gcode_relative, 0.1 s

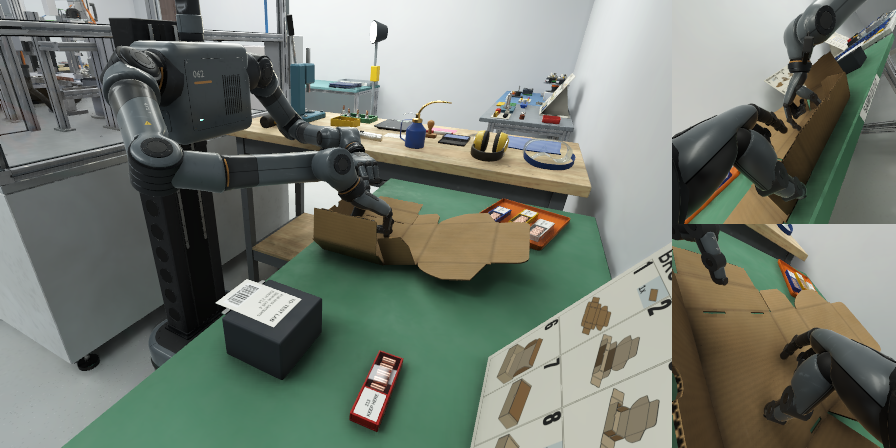R 611 -18 838, 0 1 -100, 79 61 0, 46, tips 17 4 123, 27 89 124, 6 44 75, -13 40 67. L 515 141 880, 37 -34 -86, -66 56 -50, 53, tips 17 1 124, 28 -94 125, 6 -44 75, -13 -40 67. Base. Camera 908 -786 1275, -41 79 -44, 88 47 3

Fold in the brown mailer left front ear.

T1 G91 G1 X0.0 Y0.0 Z0.0 A0.0 B0.0 C0.0 S30.8
T2 G91 G1 X13.0 Y-1.4 Z-3.6 A0.0 B0.0 C-2.3 S38.3
